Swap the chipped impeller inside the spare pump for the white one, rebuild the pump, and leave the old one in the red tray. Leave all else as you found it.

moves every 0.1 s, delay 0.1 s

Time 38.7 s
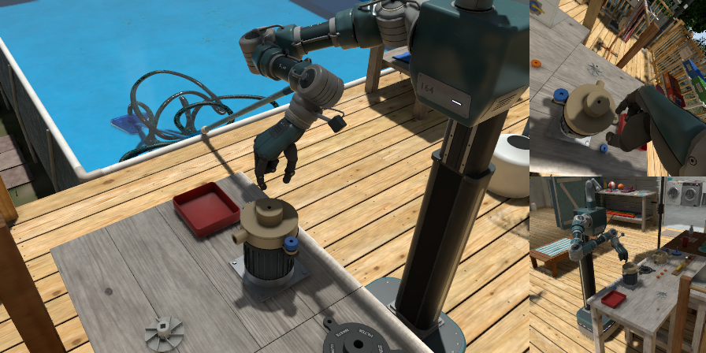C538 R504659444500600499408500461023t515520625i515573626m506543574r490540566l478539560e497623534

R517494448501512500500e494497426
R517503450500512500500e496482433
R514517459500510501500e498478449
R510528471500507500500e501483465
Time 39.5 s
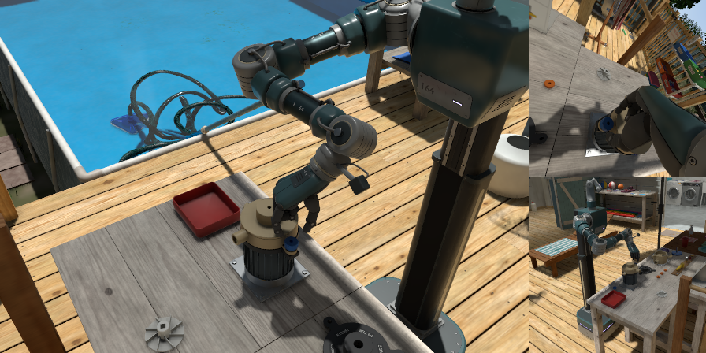C538 R512668418500600500402500481023t515520625i515573626m506543574r490540566l478539560e495618494

hold
hold
R501508499
R501515499t501503500i500495500
R501519499500501500500t501509500i500493500
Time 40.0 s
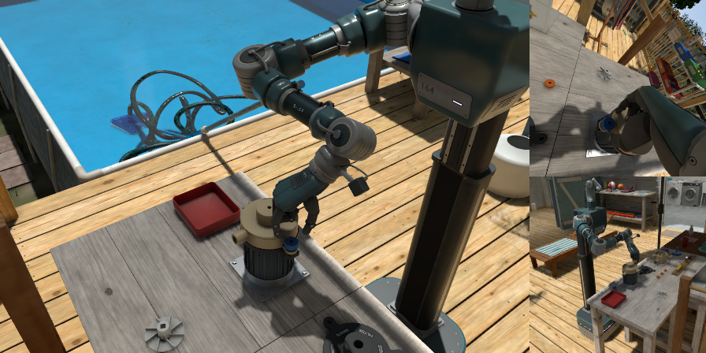C538 R512671417500600500402500481023t515520625i515573626m506543574r490540566l478539560e496620494

R501515499t500511500i500493500
R501509499t500506500i500493500
R502503499t500501499i500497499
Rt501513496i502484495m500500499r500501499l501501499
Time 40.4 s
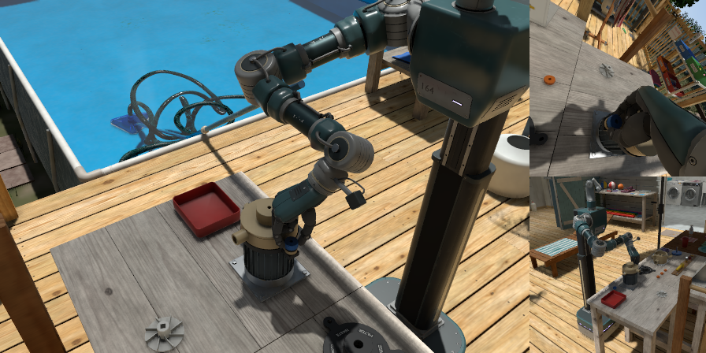C538 R512676417500600500402500482011t515529625i515567626m506543574r490540566l478539560e496623494

Rt503525490i505473489m500500497r500500497l501501497
Rt504533485i506466484
R502499499500496500500t504533485i504466483m500500497r500500497l501500497
R502499498500477500500t506532486m500500497r500500497e492488519
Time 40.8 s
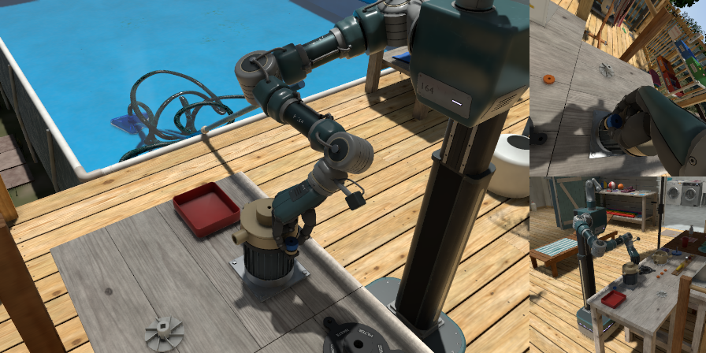C538 R512676418500600500402500482008t514531624i520565626m506543571r490540563l479540557e497623494

R501499500500456500500m500500497r500500497l500500498
R501499501499444500500t508533485m500500497r500500497l500500498e488476549
R502499500499446500500t505526490i504474490
R502498499499465500500t500509498i501491498m500500501r500500501l501500500
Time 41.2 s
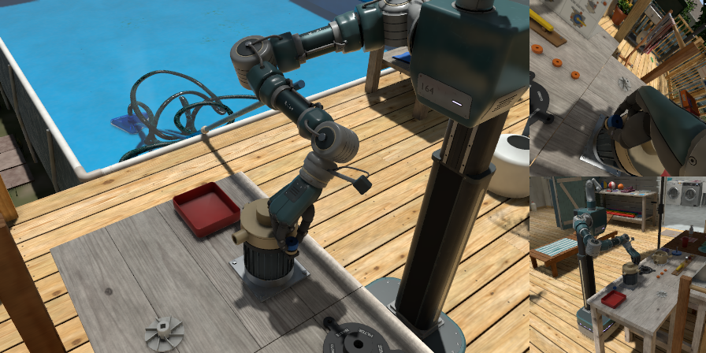C538 R512676417500600501423500436008t515530624i516564625m506543568r490540560l479540554e493616507

R502498498499485500500t497499500i501500500l500500502
Rt497499500i501501500
R502499499500504500500t498499499i500502499l500500501
R501500500500523500500t499499499e502508485
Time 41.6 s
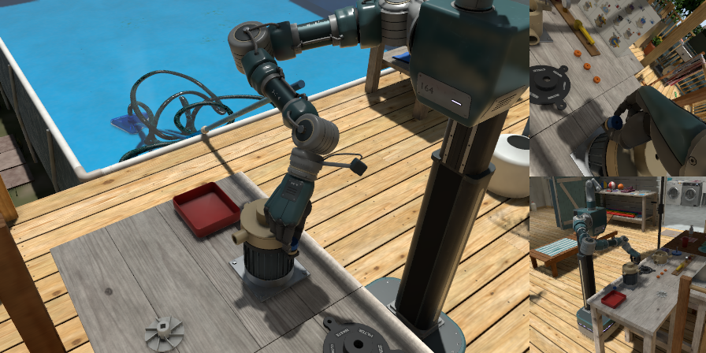C538 R512676417500600500447500415012t514527624i516566625m506543568r491540561l479540555e492613513

R500501501500540500500t500494499i500505500m500500501r500500501
R499500504500533500500t501492500i500506500m500500502r500500502l500500502
R499500509t502494501i500505501m500500502
R505499515t501498501m500500504r500500502
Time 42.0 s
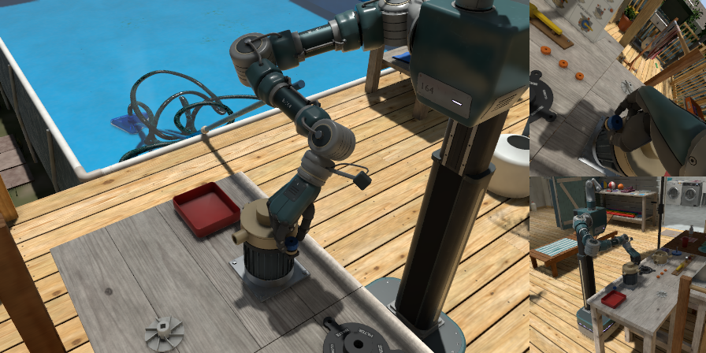C538 R512676417500600500419500441020t514522623i516571625m506543570r491540562l479539556e493617506

R513500517500501500500r500500502l500500502e499498508
R515500507m500500503e500499498
R513500495r499500502
R515501486i500492499
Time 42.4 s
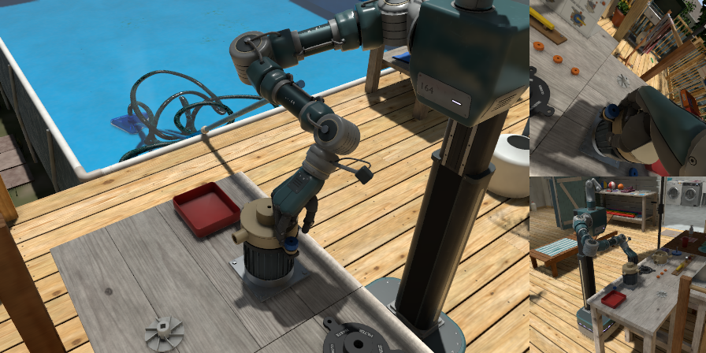C538 R514676423500600499417499444027t515520624i515580626m506543574r491540564l478539559e493617508

R518500483i502489499
R519500482i503485499
R513500483i503482499
R490500479i502487498
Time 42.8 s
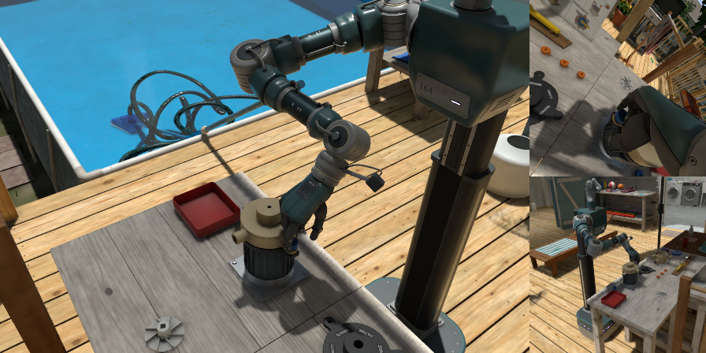C538 R520676416500600500417500444023t514520624i515573625m506543574r490540566l478539559e495619499

R469500476i500501500e499493494
R468500486i499506501
R481499502
R492499514
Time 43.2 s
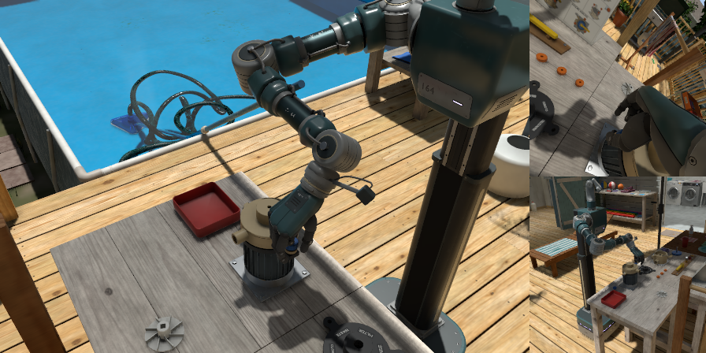C538 R511676409500600500417500444021t515520625i516570625m506543574r490540566l478539559e494617498

R495499519500500501500
R493500521
R493501522t492501500
R508501523t489505499e499499516
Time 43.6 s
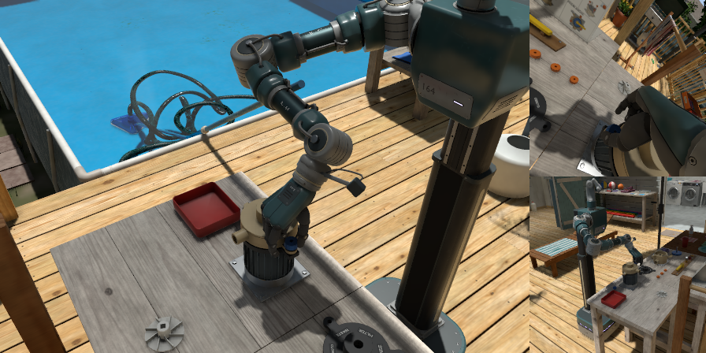C538 R508675415500600500418500443027t523516625i515573626m506543574r490540566l478539559e493617505

R527500521t492508499e500502507
R530500509
R521500496t500501500l501499501
R515500487t503499500
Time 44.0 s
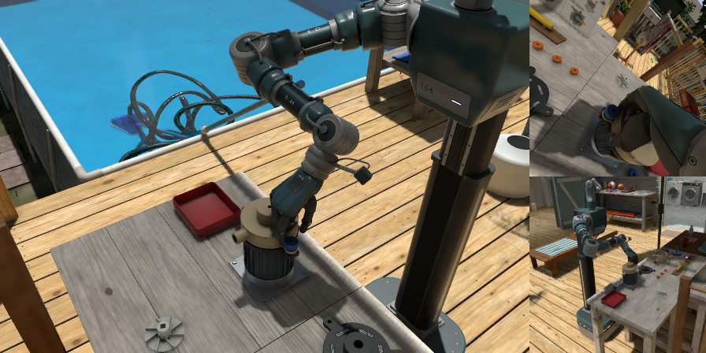C538 R514676423499600499417499444024t512521624i514578626m506543574r490540566l478540559e493618508

R517500483i502491499
R518500482i503487499
R513500483i503484499
R491500479i502487498e501496488
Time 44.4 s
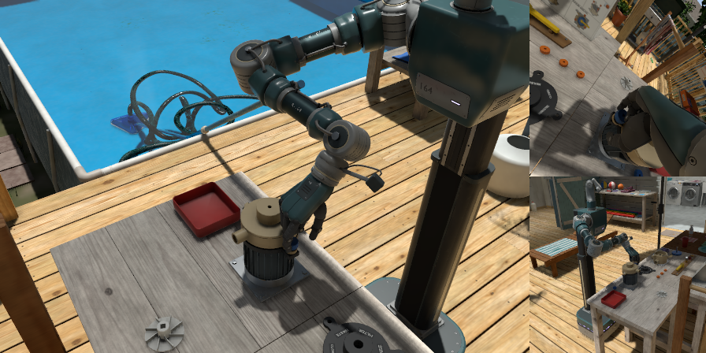C538 R518676417500600500417500444025t514521624i514579626m506543574r490540566l479539560e494620501

R469500475i500499500e498491495
R468499486i499504501
R481499502i499505501
R492499515
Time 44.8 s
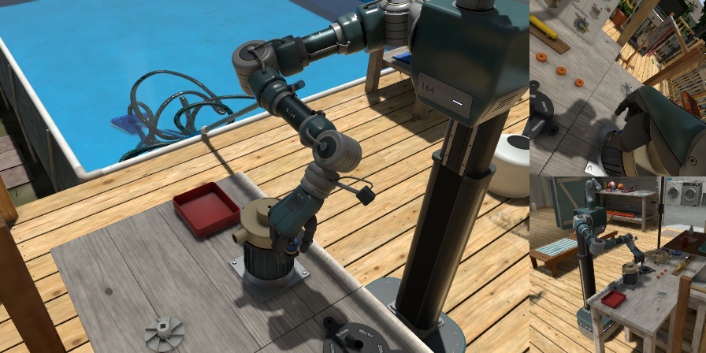C538 R510676409500600500417500444021t515521624i515571625m506543574r490540566l479539560e494617499

R495499519
R493500521
R493500519t491501500
R503501511t489505499
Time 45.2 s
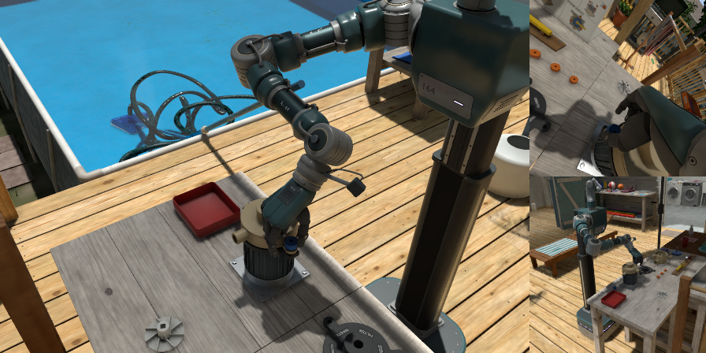C538 R508675415500600500418500443027t523516625i515573625m506543574r490540566l479539560e493617505

R517501500t491508499
R519500495t496505499
Rt501501500
Rt504499500
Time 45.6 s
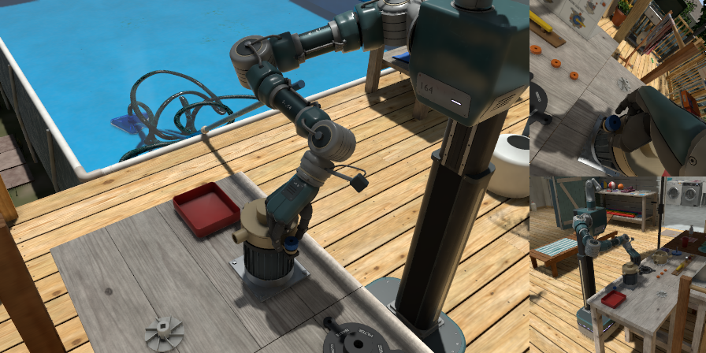C538 R511676417500600500417500444021t511521624i515573625m506543574r490540566l479539560e493618505

hold
hold
hold
R500500504
